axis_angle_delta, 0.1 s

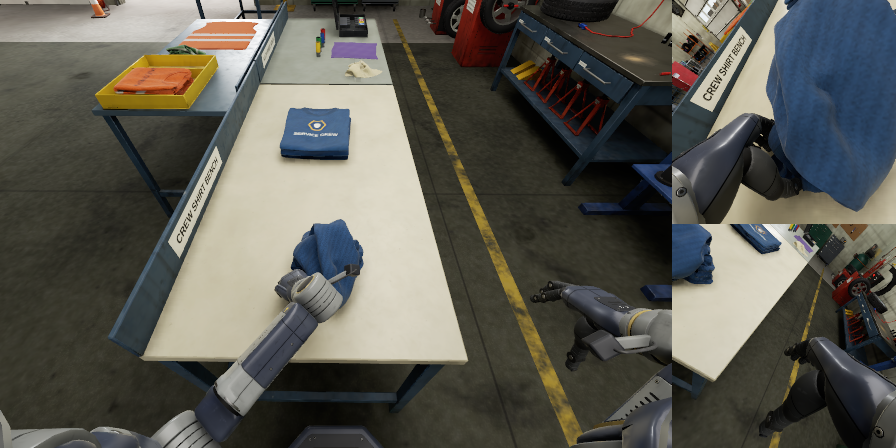R 306 -387 195, 0 0 -100, 100 0 0, 96, tips 15 -12 123, 21 106 124, 4 106 125, -13 107 122, -28 104 102. L 453 83 17, 0 -1 -100, -82 -58 0, 56, tips 15 -11 125, 21 -81 125, 4 -81 125, -12 -82 122, -27 -83 109. Base. Head 0 49. Camera 110 -1 699, 66 0 -75, 0 -100 0

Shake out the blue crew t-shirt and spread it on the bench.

right position: 0.0 0.0 0.0; rotation: -0.44 0.90 0.00 0.1
left position: 0.0 0.0 -0.1; gripper: 4.8; thumb: 0.0 -0.4 0.0; index: 0.0 0.5 0.0; middle: 0.0 0.5 0.0; ring: 0.0 0.5 0.0; little: 0.0 0.4 0.0
base: 0.0 0.0 0.0
